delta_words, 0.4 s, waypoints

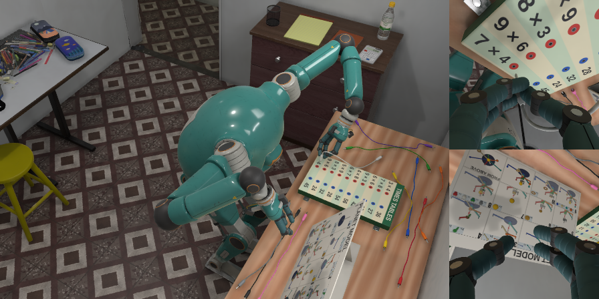R 194 1113 758, 50 87 -4, -1 5 100, 22, tips 0 -20 145, 12 19 147, -12 19 147. L 420 1339 1262, -42 83 -36, 39 -19 -90, 0, tips 0 4 144, 12 -2 145, -12 -14 147. Base. Camera 2193, 0 72 69, 100 0 0

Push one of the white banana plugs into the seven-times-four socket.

R right 0t500500500i500500500m500500500 L left 3 down 10 away 1 tipnear 3 tipright 1t500493497i500503498m500510496
